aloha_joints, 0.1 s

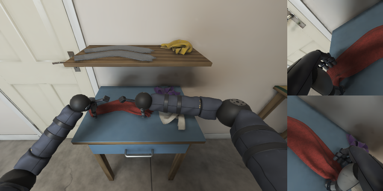R joints 81 16 -92 92 -141 84 -90, 606 -7 825, 10 -2 -100, 98 -18 10, 60, tips 15 9 124, 21 84 125, 4 85 125, -12 85 122, -27 87 109. L joints 34 35 -26 107 15 -90 46, 601 287 825, 12 4 -99, -93 -34 -13, 60, tips 15 -9 124, 21 -85 126, 4 -84 125, -12 -85 121, -28 -87 109. Torso joints 584. Base. Head 0 38. Camera 137 0 1308, 79 0 -62, 0 -100 0
[0.597, 0.611, -0.454, 1.868, 0.258, -1.569, 0.810, 0.63, 0.015, -0.009, 0.124, 0.021, -0.085, 0.126, 0.004, -0.084, 0.125, -0.012, -0.085, 0.121, -0.028, -0.087, 0.109, 1.422, 0.275, -1.611, 1.598, -2.462, 1.471, -1.565, 0.63, 0.015, 0.009, 0.124, 0.021, 0.084, 0.125, 0.004, 0.085, 0.125, -0.012, 0.085, 0.122, -0.027, 0.087, 0.109, 0.584, 0.000, 0.000, 0.000, -0.002, 0.664]

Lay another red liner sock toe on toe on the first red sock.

[0.607, 0.606, -0.451, 1.855, 0.275, -1.580, 0.802, 0.63, 0.015, -0.009, 0.124, 0.021, -0.085, 0.125, 0.004, -0.085, 0.125, -0.012, -0.085, 0.121, -0.028, -0.086, 0.109, 1.424, 0.271, -1.605, 1.580, -2.440, 1.468, -1.583, 0.63, 0.015, 0.010, 0.125, 0.021, 0.084, 0.125, 0.004, 0.085, 0.125, -0.012, 0.085, 0.122, -0.027, 0.087, 0.109, 0.584, 0.000, 0.000, 0.000, 0.000, 0.663]
